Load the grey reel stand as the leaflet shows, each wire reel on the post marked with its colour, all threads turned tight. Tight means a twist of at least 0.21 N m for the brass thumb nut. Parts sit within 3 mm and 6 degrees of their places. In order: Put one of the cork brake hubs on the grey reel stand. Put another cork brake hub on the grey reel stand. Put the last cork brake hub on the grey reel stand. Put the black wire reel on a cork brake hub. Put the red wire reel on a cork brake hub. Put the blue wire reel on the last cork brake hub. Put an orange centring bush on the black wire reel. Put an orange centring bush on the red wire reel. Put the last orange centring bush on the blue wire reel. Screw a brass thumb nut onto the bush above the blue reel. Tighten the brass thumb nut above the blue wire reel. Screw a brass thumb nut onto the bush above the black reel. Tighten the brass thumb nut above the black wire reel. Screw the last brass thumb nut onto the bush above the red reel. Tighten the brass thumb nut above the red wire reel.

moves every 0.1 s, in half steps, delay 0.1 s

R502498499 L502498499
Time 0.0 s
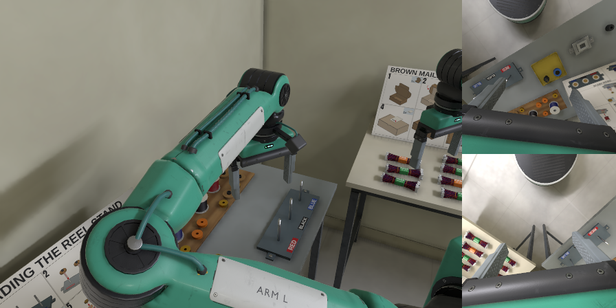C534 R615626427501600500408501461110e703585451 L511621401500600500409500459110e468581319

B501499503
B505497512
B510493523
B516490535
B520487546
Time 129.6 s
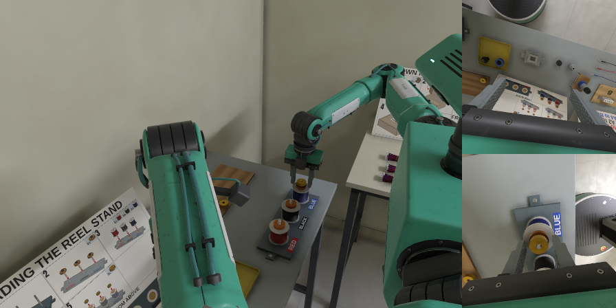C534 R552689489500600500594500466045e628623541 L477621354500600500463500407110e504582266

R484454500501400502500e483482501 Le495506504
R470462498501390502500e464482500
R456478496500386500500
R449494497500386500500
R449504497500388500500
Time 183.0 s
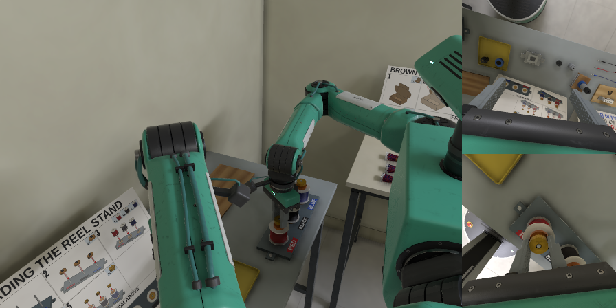C534 R529689446500600500473500596029e570632528 L477621354500600500463500407110e503583266

R500498500500618500500
R500498500500614500500
R500498500500616500500e500504500
R500498500500614500500
R500498500500616500500
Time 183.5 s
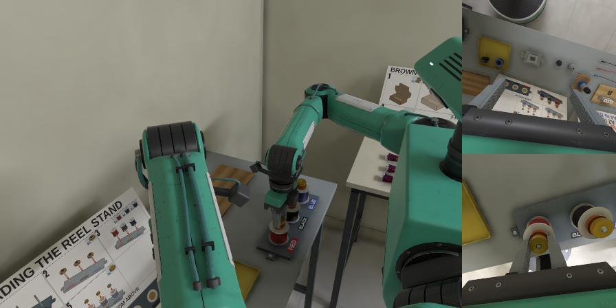C534 R529689445500600500571500571029e570634528 L477621354500600500463500407110e503583266

R501498502500618500500
R501498502499616498500
R501498502499590498500e503506500
R501498502500546500500
hold
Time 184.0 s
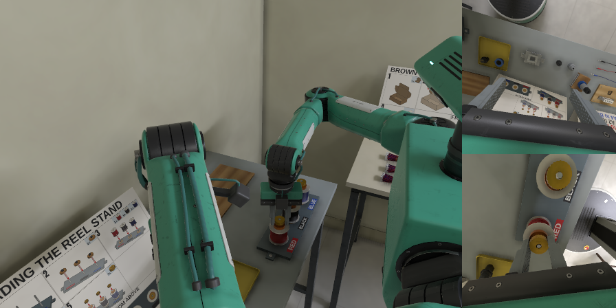C534 R529689445500600500599500485029e571636528 L477621354500600500463500407110e503582266

hold
hold
R501498502500500500511
hold
hold
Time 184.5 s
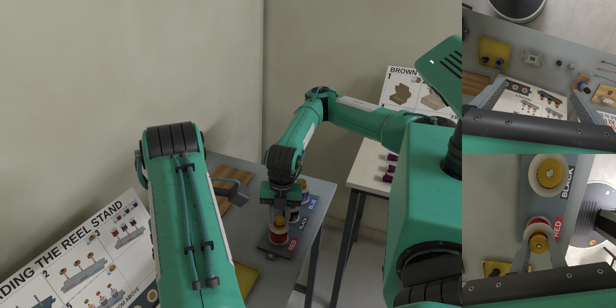C534 R529689445500600500599500484040e571637528 L477621354500600500463500407110e503582266

hold
R503500500501472502500
R503500498501426502500
R503498498500392500500
R502498499500380500500e496488498
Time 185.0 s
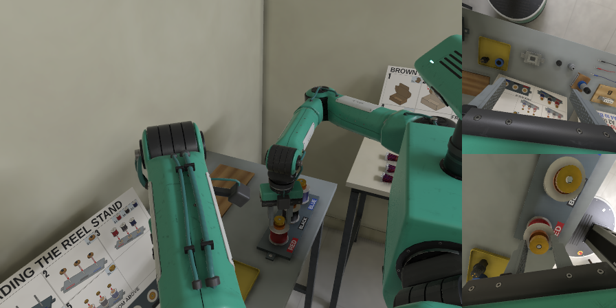C534 R529689445500600500596500529040e570636528 L477621354500600500463500407110e503582266

R501498502500378500500
R503498500500378503500
R503500500500378503500e500490500
R503498500501378502500
R500498500500380500500
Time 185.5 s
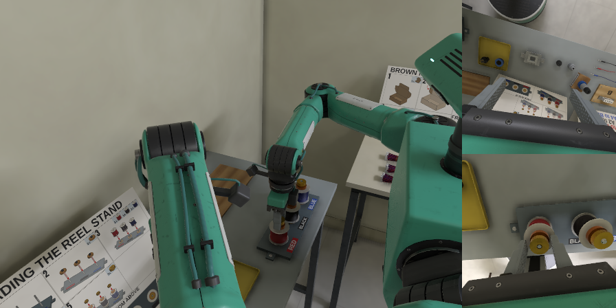C534 R529689445500600500517500599040e570633528 L477621354500600500463500407110e503582266

R502500499500378500500e496492498
R503500500500380500500
R503498500500380500500
R503496500498378501500e500486500
R503498500500380503500
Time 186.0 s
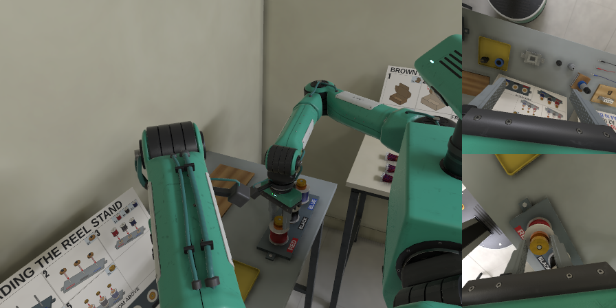C534 R529689445501600500419500558040e569630528 L477621354500600500463500407110e503582266

R501498502501380502500
R500498500500380500500
R502500499500378500500e497488500
R503500500500380500500
R503498500501380502500
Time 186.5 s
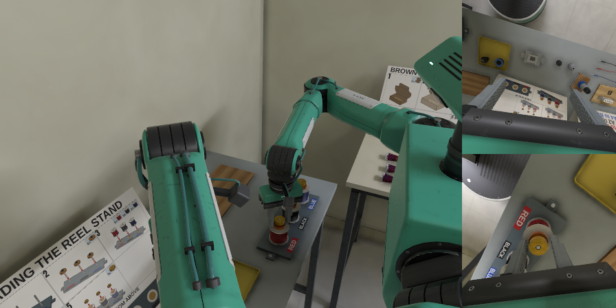C534 R529690445500600500411500454040e569628528 L477621354500600500463500407110e503583266

R503496500500378500500
R503498500500378500500e499492498
R500500500500378500500
R500500500501380502500
R503500500500380500500e498490501
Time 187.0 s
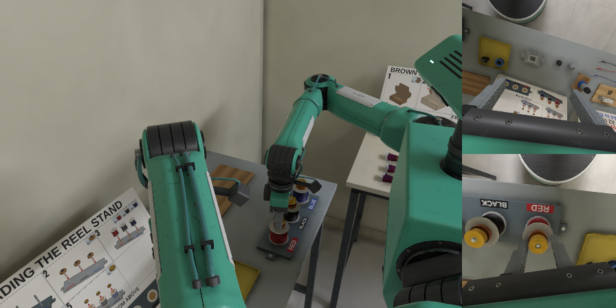C534 R529690445500600500502500400040e569626528 L477621354500600500463500407110e503582266

R503498500500396500500
R503498500500424500500
R503498500500454500477
hold
R503498500500496500500
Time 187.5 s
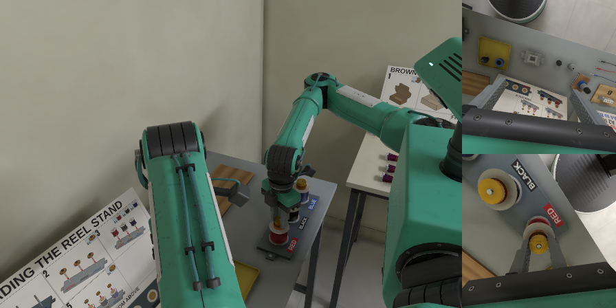C534 R529689445500600500558500419029e569625528 L477621354500600500463500407110e503583266

hold
R503498500500526500500
R503498500500570500500
R502498499500602500500e499506498
R502498499500614500500
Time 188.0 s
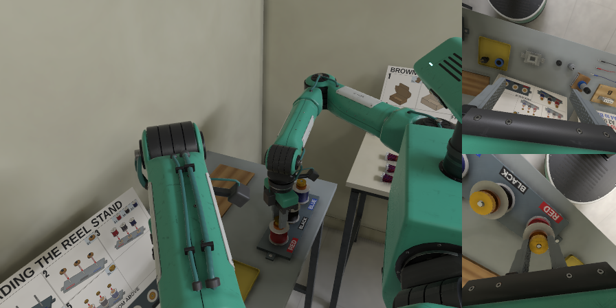C534 R529690445500600500519500402029e569626528 L477621354500600500463500407110e503582266

R503498498500616500500
R503498498500616500500e498506501
R503498498500614500500 Le498504504
R503498498500614500500
R503498498498616501500
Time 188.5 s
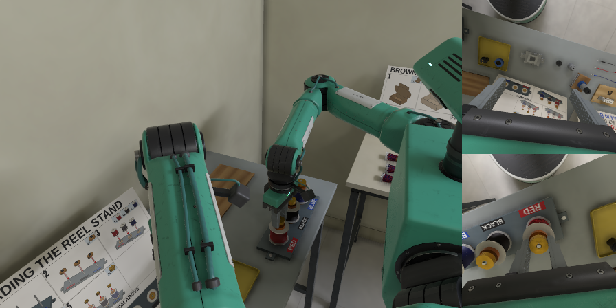C534 R529690446500600501424501435029e569626528 L477620354500600500463500407110e503582266

R502498496498616501500
R502498496497614500500
R502498496497614500500
R500498497498616501500e501506502
R500498497500614500500
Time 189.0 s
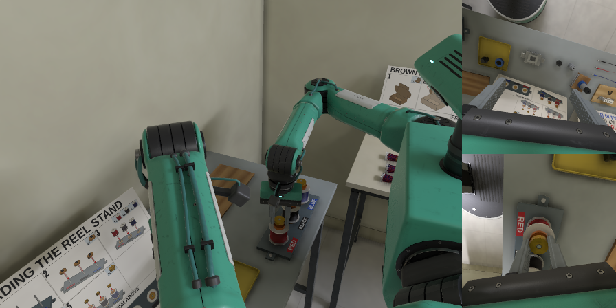C534 R529690445500600500406500535029e570629528 L477621354500600500463500407110e503583266

R502498499500614500500
R502500499500616500500
R502500499500616500500
R502500499499616498500e502510499
R502500499499614498500
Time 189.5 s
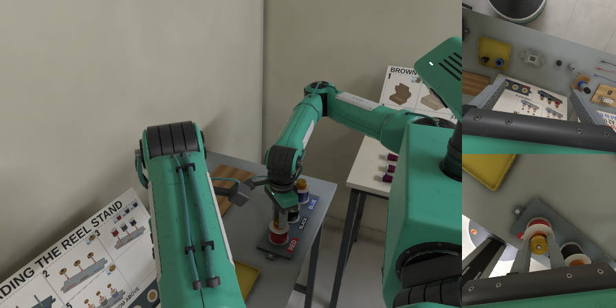C534 R529690445500600501484499599027e570632528 L477621354500600500463500407110e503582266

R503500498499614498500
R503500498497616500500e503510500
R503500498497616500500
R503500498499618498500
R503500498499616498500e500512497
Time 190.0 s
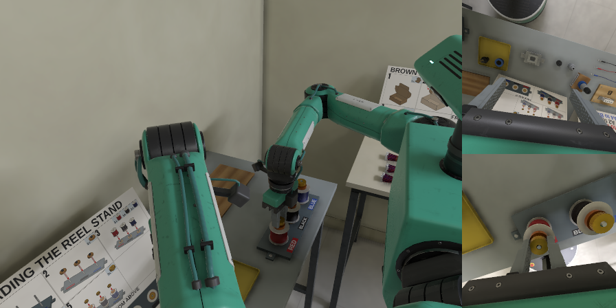C534 R529690446500600500578499563027e570635528 L477621354500600500463500407110e503582266

R502500496497616500500
R502500496497616500500
R502500496499590498500e500510500
R502500496500544500500
hold
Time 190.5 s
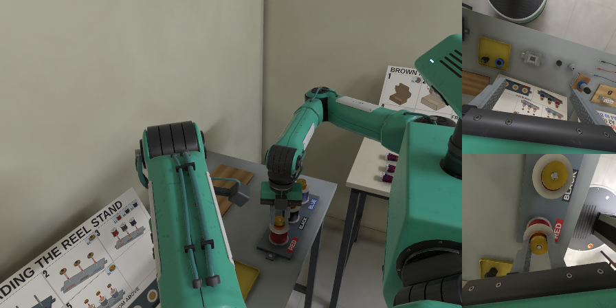C534 R529690446500600500599500484027e571637528 L477621354500600500463500407110e503582266

hold
hold
R500500497498498501513
hold
R500498497500500500500
R502498499
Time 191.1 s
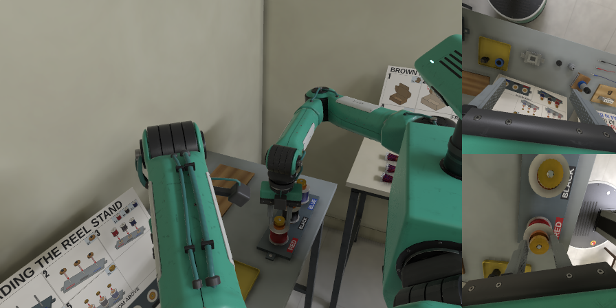C534 R529690445500600500599500484040e570637528 L477621354500600500463500407110e503582266

R503498500500472500500
R503500500500426500500
R503498500500392500500e497490500
R503498500498382501500
R501498502500380503500e501488502
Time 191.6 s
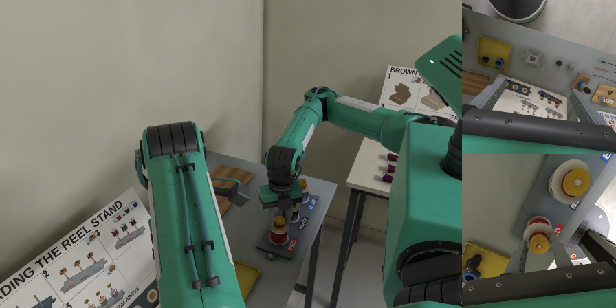C534 R529690445501600500592499539040e570635528 L477621354500600500463500407110e503582266

R503500500501378502500
R502498499501378502500
R502498499500378500500e496488498
R503498500500380500500
R503500500500380500500
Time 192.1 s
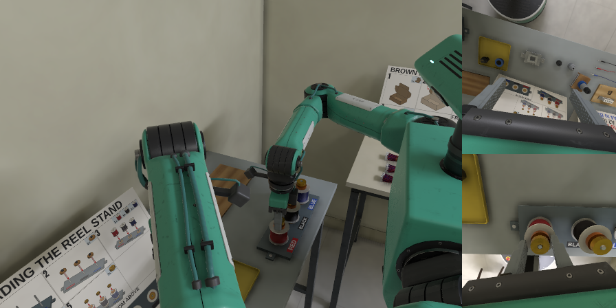C534 R529690445501600500505500600040e570632528 L477621354500600500463500407110e503582266

R501500502498380501500e501490502
R501498502498378501500
R503498500501378502500
R503498500501380502500
R502498499500380500500e497490500
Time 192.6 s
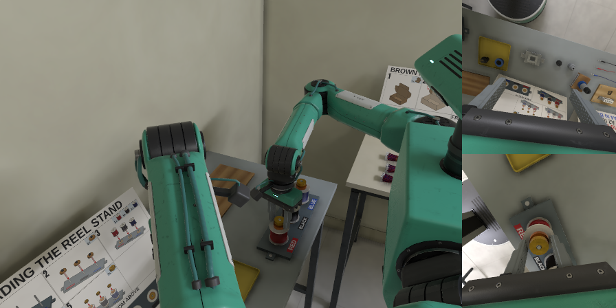C534 R529690445500600501413500549040e569630528 L477621354500600500463500407110e503582266

R503498500500380500500
R500498500498380501500
R501500502498380501500e502492499
R503500500501380502500 Le497502502
R503498500501378502500e498486501
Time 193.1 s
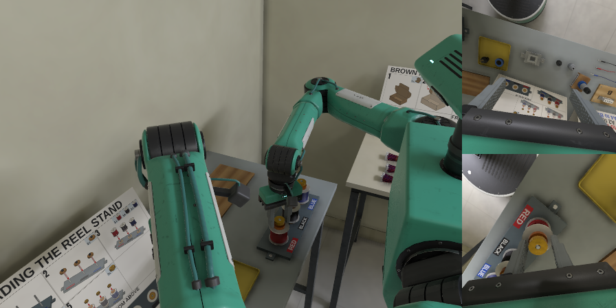C534 R529690445500600500417500444040e569627528 L477620354500600500463500407110e503582266

R502498499500378500500
R500496500500378500500
R504500499500380500500
R503500500501378502500e497488500
R503498500501396502500
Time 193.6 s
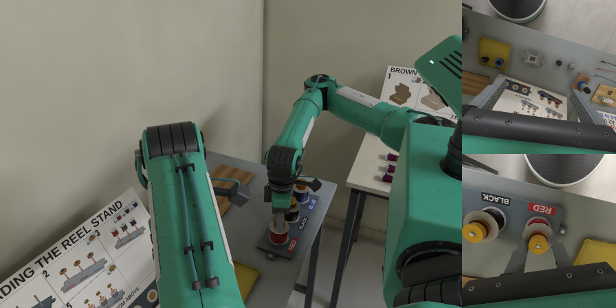C534 R529690445500600500513500401040e569625528 L477621354500600500463500407110e503583266

R503498500500424500500
R503498500500456500476
R501498502500482500500
R502498499
hold
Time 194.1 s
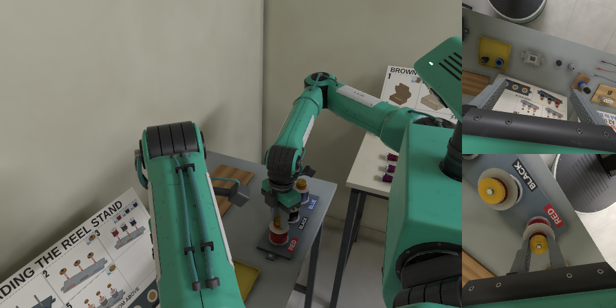C534 R529690445500600500559500419027e569624528 L477621354500600500463500407110e503583266

R502498499500526500500
R502498499500570500500
R502498499500602500500
R502498499500614500500e499508498
R502498499500618500500
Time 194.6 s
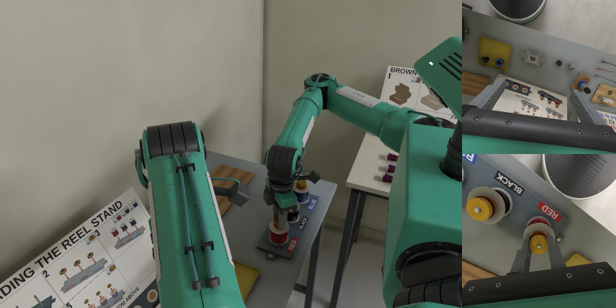C534 R529690445500600500509500400027e569626528 L477621354500600500463500407110e503583266

R502498499500616500500e499506498
R502498499500618500500
R503498498499616498500e499508498
R503498498499616498500
R502498496499616498500
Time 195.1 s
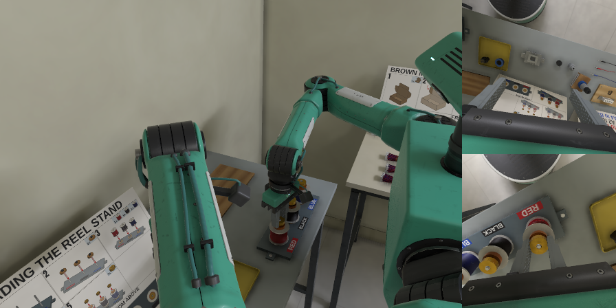C534 R529690446500600500418500443027e569628528 L477621354500600500463500407110e503583266

R502498496500616500500e497504500
R500498497498616501500
R500498497497616500500
R500498497497616500500
R500498497497618500500e502510499
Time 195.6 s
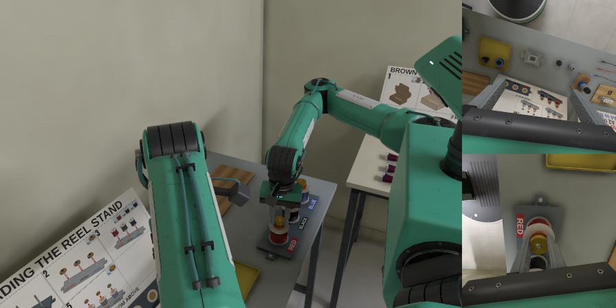C534 R529690446500600501410500543027e570630528 L477621354500600500463500407110e503583266

R500498497500618500500
R500498497499616498500
R500498497499618498500e500510500
R500498497498616501500
R500498497498616501500
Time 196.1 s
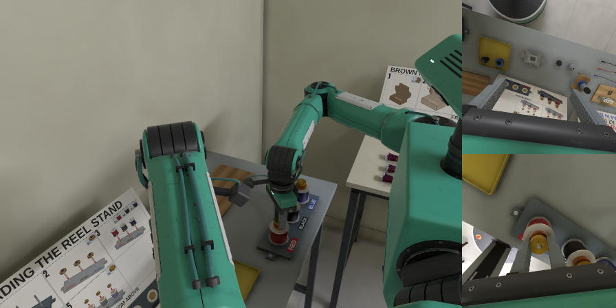C534 R529690445501600501494500600027e570633528 L477621354500600500463500407110e503583266

R500498497500616500500e499510498
R499498498500616500500
R499498498498616501500
R500498500500616500500e502512499
R500498500500618500500
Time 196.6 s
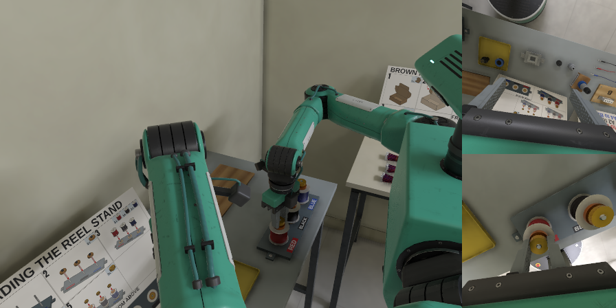C534 R529690445500600500584500554027e570636528 L477621354500600500463500407110e503582266

R502498499498616501500e503510500
R502498499497592500500
R502498499500544500500
R502498499500512500500
hold
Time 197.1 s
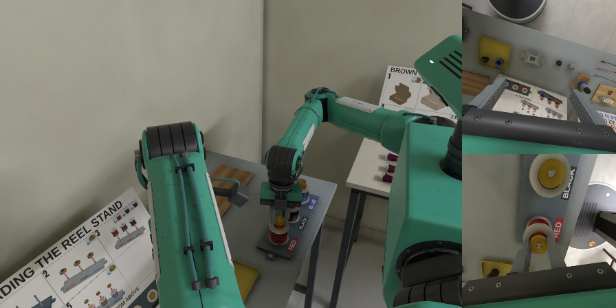C534 R529690445500600500599500484027e570637527 L477621354500600500463500407110e503582266

hold
R502498499500500500513
hold
hold
hold
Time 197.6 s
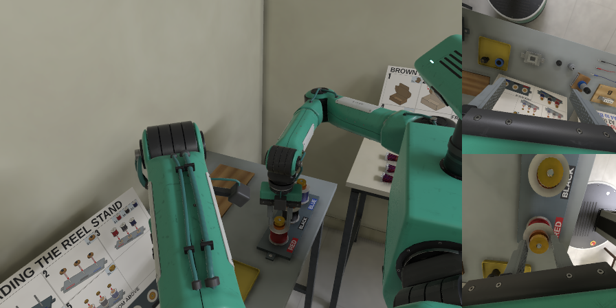C534 R529690445500600500599500484040e570637527 L477621354500600500463500407110e503582266

R501500502498474501500
R503500500498426501500e501490502
R503500500500392500500
R502498499501380502500
R503498500501380502500
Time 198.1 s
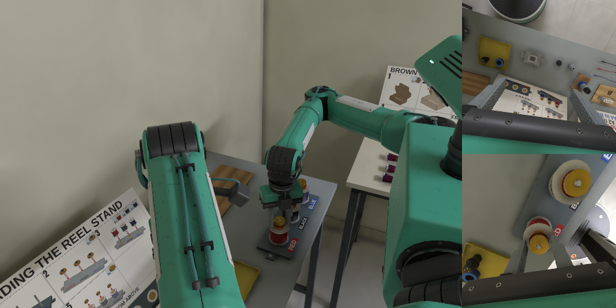C534 R529690445500600500592500540040e570635528 L477621354500600500463500407110e503583266

R503498500501380502500e497488500
R503498500500380500500
R501498502500380500500
R501498502500378500500e500486503
R503498500498380501500
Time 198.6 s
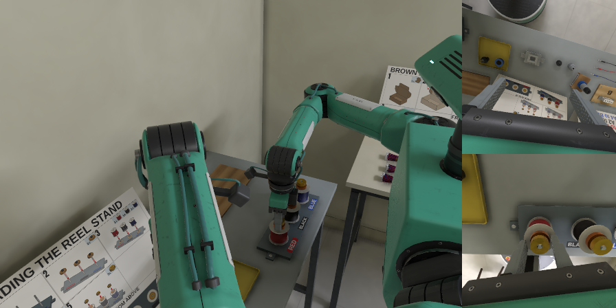C534 R529690445501600500506500600040e570632528 L477621354500600500463500407110e503583266

R502498499498378501500
R502500499501378502500
R503500500501380502500e497486500
R503498500500380500500
R501498502500378500500
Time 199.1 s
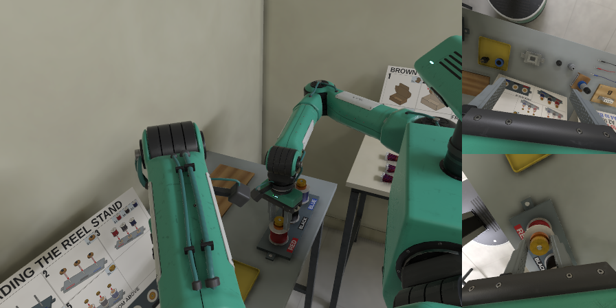C534 R529690445500600501413500549040e569629528 L477621354500600500463500407110e503583266

R500498500498380501500
R502498499500380503500e500492500
R503498500501380502500
R503498500501378502500
R503498500500378500500e500490500
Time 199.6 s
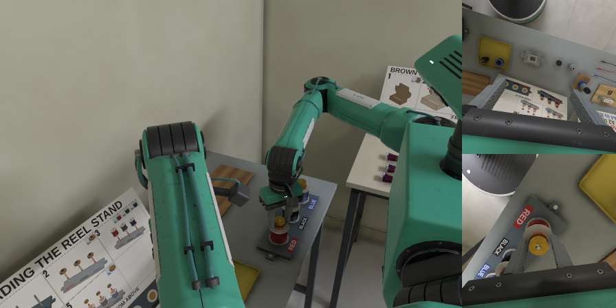C534 R529690445500600500417500445040e569628528 L477621354500600500463500407110e503583266

R503498500500378500500
R500500500500378500500
R502500499501380502500e498492501
R503498500501380502500
R503498500501394502500
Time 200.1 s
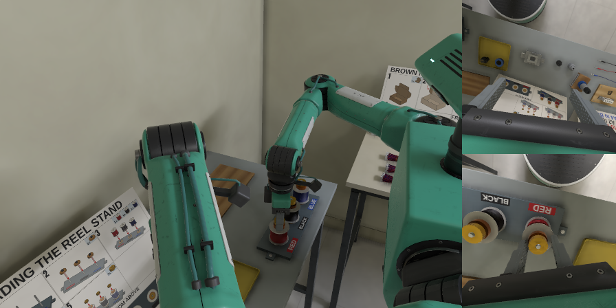C534 R529690445500600500513500401040e569625528 L477621354500600500463500407110e503583266

R503498500500422500500
R503498500500456500476
R501498502500482500500
hold
hold
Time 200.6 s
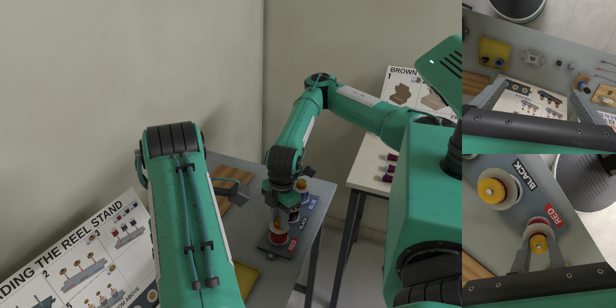C534 R529690445500600500559500419028e569625528 L477621354500600500463500407110e503583266

R502500499500526500500
R502500499500572500500e498498501
R502500499500606500500
R502500499499616498500
R502500499499616498500
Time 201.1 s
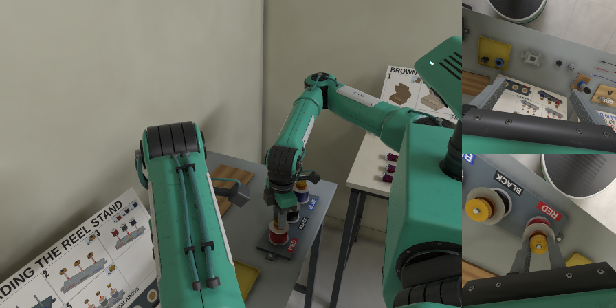C534 R529690445500600500508500400027e569626528 L477621354500600500463500407110e503583266

R502498499499618498500
R503498498499618498500e500506500
R503498498499618498500
R503498498500618500500
R502498496500618500500
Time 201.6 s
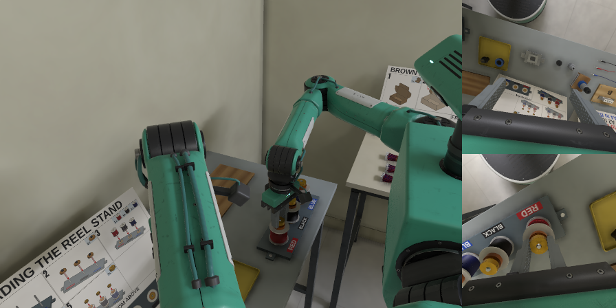C534 R529690446500600500416500446027e569628528 L477621354500600500463500407110e503582266

R502498496499616498500e499508498
R502498496497618500500
R500498497497616500500
R500498497497618500500e501506502
R500498497500618500500
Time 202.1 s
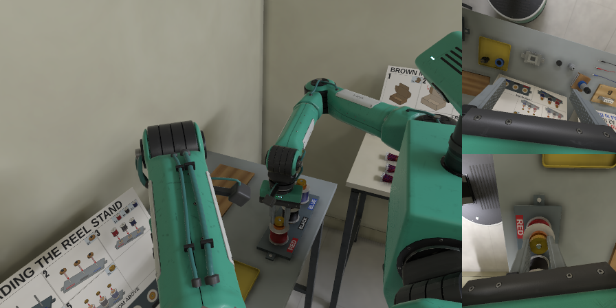C534 R529690446500600501412500548027e570630528 L477621354500600500463500407110e503582266

R500498497500618500500
R500498497498618501500
R500498497498616501500
R500498497498616501500e502510499
R500498497498616501500
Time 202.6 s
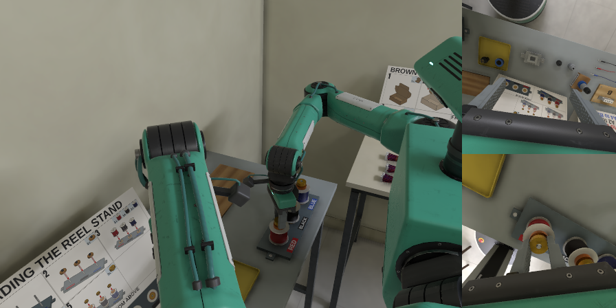C534 R529690445500600501500499600027e570633528 L477621354500600500463500407110e503583266

R499498498498618501500
R499498498498618501500e502512499
R499498498498592501500
R500498500498546501500
hold
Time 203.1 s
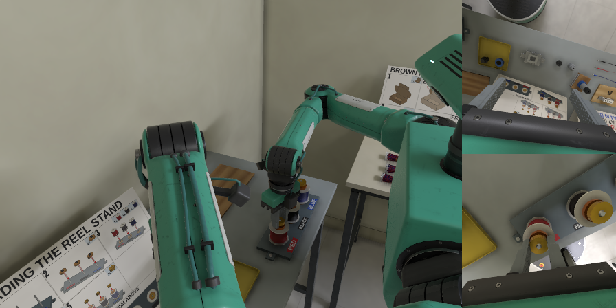C534 R529690445500600500580499560027e570635528 L477621354500600500463500407110e503582266

hold
R500498500500532500500
R500498500500558500500
R500498500500546500500
R502498499498522501500
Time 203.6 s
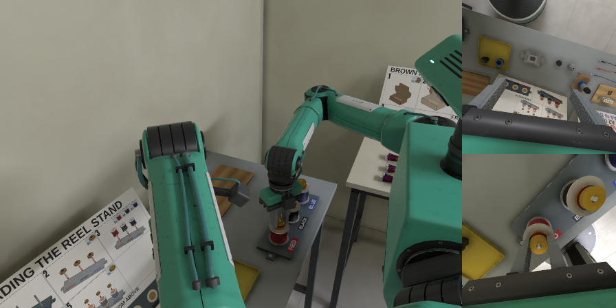C534 R529690445500600500592499538028e570636528 L477621354500600500463500407110e503582266

hold
hold
R502498499500502500516
hold
hold
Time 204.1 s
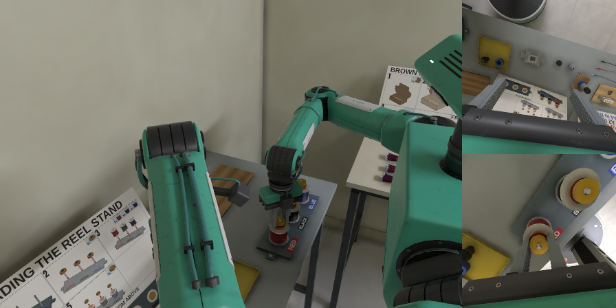C534 R529690445500600500594500534038e570636528 L477621354500600500463500407110e503582266

hold
R503494500
R503476500
R503452500500500500536e496470501
R502422499e492454499
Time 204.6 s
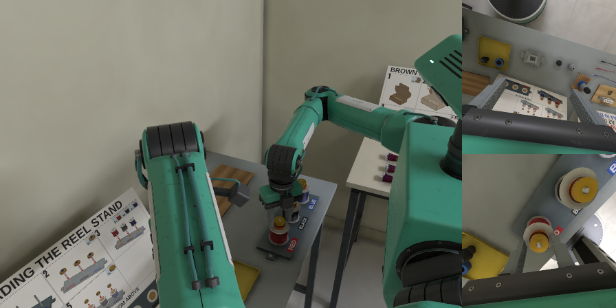C534 R529687445500600500594500533054e570633528 L477621354500600500463500407110e503582266

R502398499e490442497
R502388499
R503392500
R503412500
R503436500
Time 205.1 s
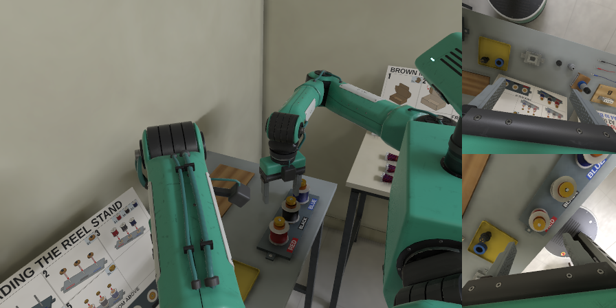C534 R529661445500600500594500533080e568619527 L477621354500600500463500407110e503582266

R503468500
R501488502
hold
hold
hold
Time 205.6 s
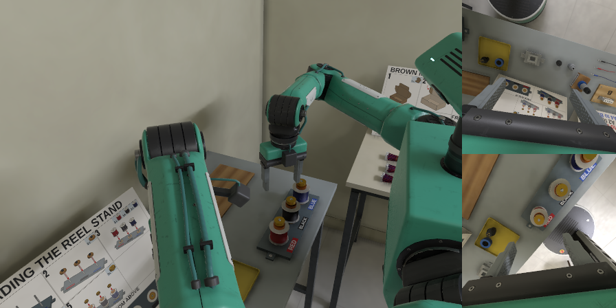C534 R529655445500600500594500533080e568617527 L477621354500600500463500407110e503582266

hold
hold
hold
hold
hold
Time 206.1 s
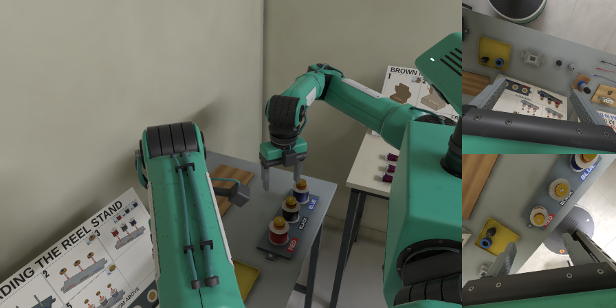C534 R529655445500600500594500533080e568617527 L477621354500600500463500407110e503582266

hold
hold
hold
hold
hold
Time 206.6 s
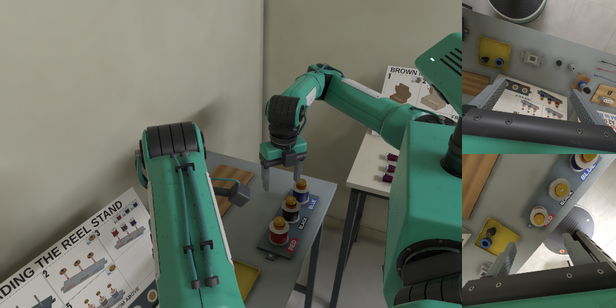C534 R529655445500600500594500533080e568617527 L477621354500600500463500407110e503582266

done
